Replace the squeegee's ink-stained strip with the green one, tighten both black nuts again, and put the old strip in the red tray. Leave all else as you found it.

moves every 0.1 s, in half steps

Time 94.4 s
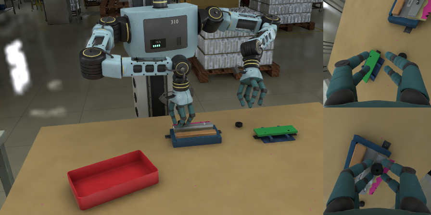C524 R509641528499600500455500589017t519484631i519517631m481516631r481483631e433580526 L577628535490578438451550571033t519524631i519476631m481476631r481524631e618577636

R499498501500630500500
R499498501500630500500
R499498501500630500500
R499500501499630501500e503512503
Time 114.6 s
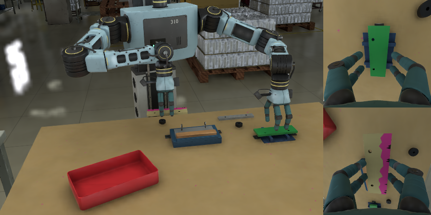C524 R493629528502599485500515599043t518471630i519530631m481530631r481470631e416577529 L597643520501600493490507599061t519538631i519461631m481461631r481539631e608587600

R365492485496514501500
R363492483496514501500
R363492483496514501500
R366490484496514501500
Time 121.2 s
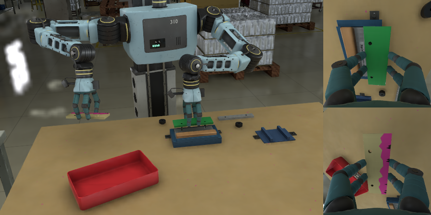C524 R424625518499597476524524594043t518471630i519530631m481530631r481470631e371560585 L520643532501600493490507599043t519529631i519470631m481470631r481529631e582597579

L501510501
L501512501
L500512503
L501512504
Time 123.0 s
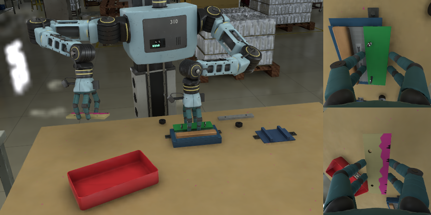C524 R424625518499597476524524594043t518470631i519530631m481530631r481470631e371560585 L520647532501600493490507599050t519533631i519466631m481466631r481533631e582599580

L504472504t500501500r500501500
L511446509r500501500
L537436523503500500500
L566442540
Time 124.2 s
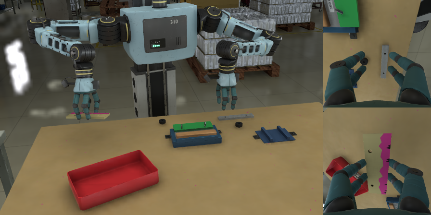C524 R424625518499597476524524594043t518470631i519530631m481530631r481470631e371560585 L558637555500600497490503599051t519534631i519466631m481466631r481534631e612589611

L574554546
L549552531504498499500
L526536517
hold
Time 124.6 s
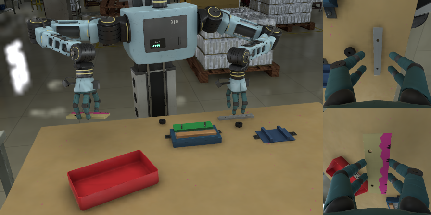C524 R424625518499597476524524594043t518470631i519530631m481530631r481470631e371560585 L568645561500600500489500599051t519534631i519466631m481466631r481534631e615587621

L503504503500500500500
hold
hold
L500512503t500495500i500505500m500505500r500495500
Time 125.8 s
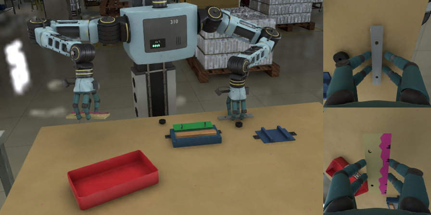C524 R424625518499597476524524594043t518470631i519530631m481530631r481470631e371560585 L568654562500600500490500600024t519521630i519481629m481481629r481519629e614589622

L501500501m500495501
hold
hold
Li500498500r500501500
Lt500495500i500504500m500504500r500495500
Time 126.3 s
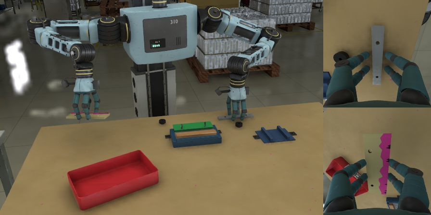C524 R424625518499597476524524594043t518470631i519530631m481530631r481470631e371560585 L568654561500600500490500599032t519525631i519476631m481475631r481525631e614589622

hold
L503500503m500504500
Lt500495500i500504500m500504500r500495500
Lt500495500i500504500m500504500r500495500
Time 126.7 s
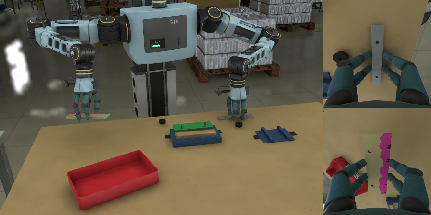C524 R424625518499597476524524594043t518470631i519530631m481530631r481470631e371560585 L569654562500600500490500599023t519519631i519480631m481480631r481520631e614589622

Lt500495500i500504500m500504500r500495500
Lt500501500i500499500m500501500r500495500
Lt500495498i500508498m500507498r500493498
L499488499t500489496i500517494m500516494r500485494
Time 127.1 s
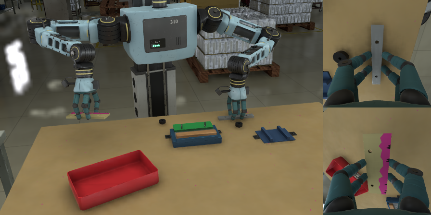C524 R424625518499597476524524594043t518470631i519530631m481530631r481470631e371560585 L569654562500600500490500599019t519517631i519482631m481481631r481517631e614589622

L496464498t500485494i500524490m500523490r500478490
L483432491i500522490r500479490e504482480
L468408480
L442412463
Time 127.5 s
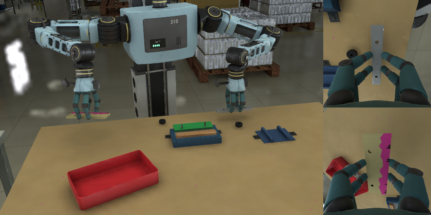C524 R424625518499597475524524594043t518470631i519530631m481530631r481470631e371560585 L565642559500600500490500599017t519516630i519483631m481483631r481516631e615587619

L419436447
L401464433500498500500
L392484428
L387494427
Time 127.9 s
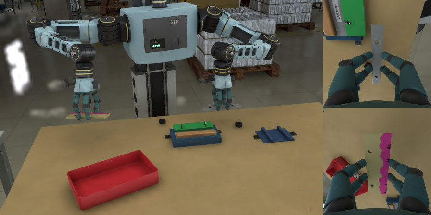C524 R424625518499597476524524594043t518470631i519530631m481530631r481470631e371560585 L548636547500600501489499599017t519516630i519483631m481483631r481516631e606592600

L387498427
L390502430
L393506430
L407514439e415498434
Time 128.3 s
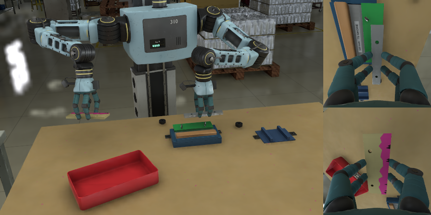C524 R424625518499597476524524594043t518470631i519530631m481530631r481470631e371560585 L529636534501600501489499599017t519516630i519483631m481483631r481516631e590594582

L426518451
L453518469
L478510485
hold
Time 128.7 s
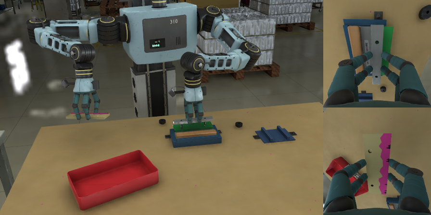C524 R424625518499597476524524594043t518470631i519530631m481530631r481470631e371560585 L521639529501600500489500599017t519516630i519483631m481483631r481516631e580594576

hold
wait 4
L503500503
hold
hold
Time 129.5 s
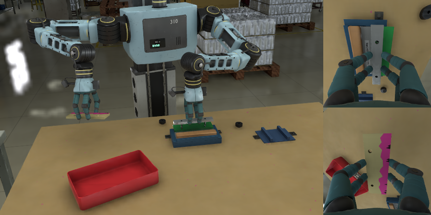C524 R424625518499597476524524594043t518470631i519530631m481530631r481470631e371560585 L521639529500600500489500599017t519516630i519483631m481483631r481516631e580594576

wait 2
L503502503
L501508504
L501510504
L501512504
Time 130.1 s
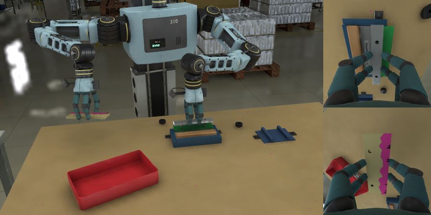C524 R424625518499597476524524594043t518470631i519530631m481530631r481470631e371560585 L521641529500600500489500599017t519516630i519483631m481483631r481516631e580595576

L501512501
L501512501
L501510501
L501510504
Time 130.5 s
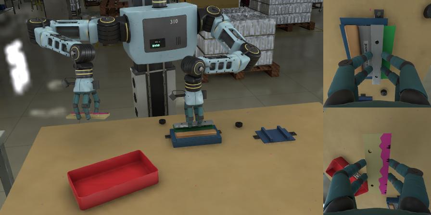C524 R424625518499597476524524594043t518470631i519530631m481530631r481470631e371560585 L521643529500600500489500599017t519516630i519483631m481483631r481516631e580596577

L501512504
L501512501
L501508501
hold
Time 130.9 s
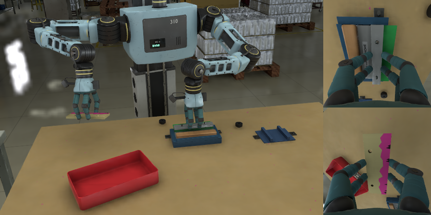C524 R424625518499597476524524594043t518470631i519530631m481530631r481470631e371560585 L521645529500600500489500599017t519516630i519483631m481483631r481516631e580596577

hold
hold
Lt500493498i500512496m500511496r500489496
Lt500500501i500501500m500501500r500501500
Lt500502500i500498500m500498500r500502500
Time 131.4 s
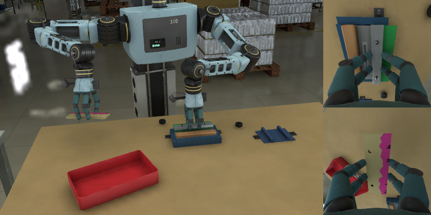C524 R424625518499597476524524594043t518470631i519530631m481530631r481470631e371560585 L521645529500600500489500599018t519517631i519482631m481482631r481517631e580596577

Lt500504500i500496500m500496500r500504500
hold
hold
Lt500502500r500502500
Li500499500r500502500
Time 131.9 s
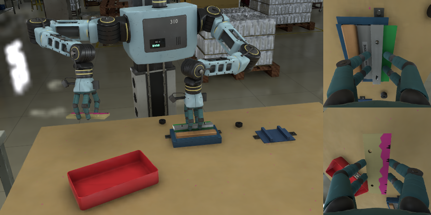C524 R424625518499597476524524594043t518470631i519530631m481530631r481470631e371560585 L521645529500600500489500599027t519521631i519478631m481478631r481521631e580596577

L498488504500496500500
L495468507500492500500t500501500
L488454514500482500500
L479454522500472500500
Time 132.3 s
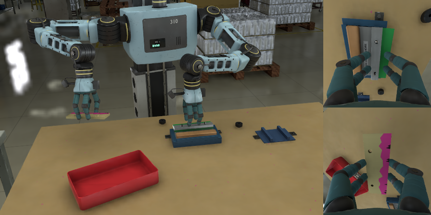C524 R424625518499597476524524594043t518470631i519530631m481530631r481470631e371560585 L519640530500600500482500598028t519522631i519478631m481478631r481522631e580595576

L472466531500462500500e489496491
L464478538500458500500e491490490
L460488539500456500500e491484487
L458492540500456500500e489482485
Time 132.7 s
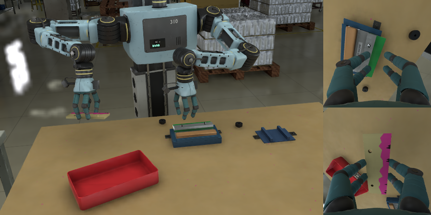C524 R424625518499597476524524594043t518470631i519530631m481530631r481470631e371560585 L513636536500600500458501591028t519522631i519478631m481478631r481522631e578594575

L458496540500458500500e486490488
L460498542500458500500e482494489
L460498542500458500500e482494489
L457498542501456501500e479494489
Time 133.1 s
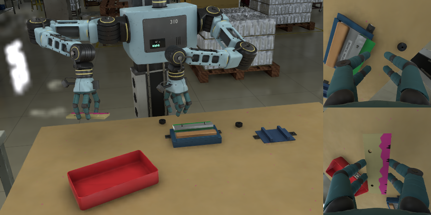C524 R424625518499597476524524594043t518470631i519530631m481530631r481470631e371560585 L506636543501600500436501577028t519522631i519478631m481478631r481522631e575592573

L458500540501456501500
L458504540499456501500e472506493
L460510539499456501500e474502492
L461516541500456500500e476500492
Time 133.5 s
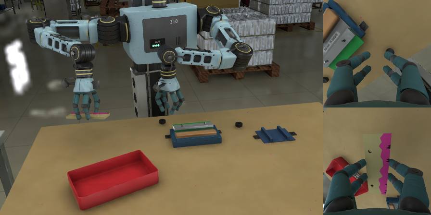C524 R424625518499597476524524594043t518470631i519530631m481530631r481470631e371560585 L498637549500600499418501557028t519522631i519478631m481478631r481522631e571593571

L466526537500458500500
L467534532500458500500
L473540527500458500500
L478542523500458500500
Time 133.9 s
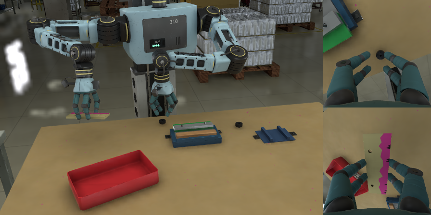C524 R424625518499597476524524594043t518470631i519530631m481530631r481470631e371560585 L492643555501600500406501534028t519522631i519478631m481478631r481522631e566596571

L485536519499468501500
L492520512500482503500
L497508506
L500502503500498500500
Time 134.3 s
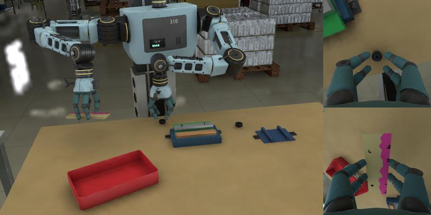C524 R424625518499597476524524594043t518470631i519530631m481530631r481470631e371560585 L490647556500600500403500523028t519522631i519478631m481478631r481522631e565599573

L501500501
hold
hold
L503516500
L501532499
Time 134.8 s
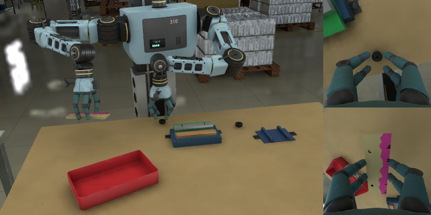C524 R424625518499597476524524594043t518470631i519530631m481530631r481470631e371560585 L491647556500600500403501523028t519522631i519478631m481478631r481522631e565599573

L501538499
L500528500
L501516501
hold
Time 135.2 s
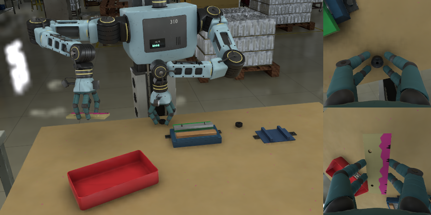C524 R424625518499597476524524594043t518470631i519530631m481530631r481470631e371560585 L491653556501600500403501523028t519522631i519478631m481478631r481522631e565601574

hold
hold
L500500503500504503500t500495500i500505500m500504500r500495500
L500500503500506503500
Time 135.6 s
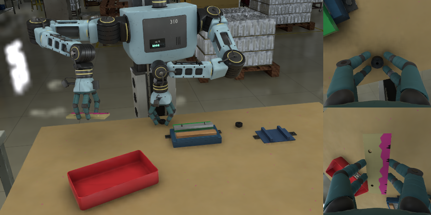C524 R424625518499597476524524594043t518470631i519530631m481530631r481470631e371560585 L490653556500600500403500524024t519520631i519480631m481480631r481520631e565601574

Lt500495500i500505500m500504500r500495500
L501500501500502500500t500495500i500505500m500504500r500495500
Lt500495500i500505500m500504500r500495500
Lt500495500i500505500m500504500r500495500
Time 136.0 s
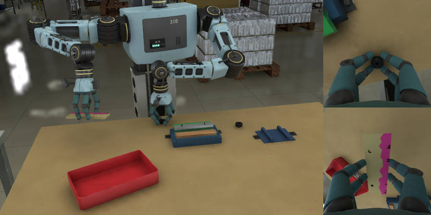C524 R424625518499597476524524594043t518470631i519530631m481530631r481470631e371560585 L490654556500600500403500525012t519514631i519486631m481484631r481514631e565601574

Lt500495500i500505500m500504500r500495500
Lt500495500i500505500m500504500r500495500
L501498504t500495500i500505500m500504500r500495500
Lt500495500i500505500m500504500r500495500
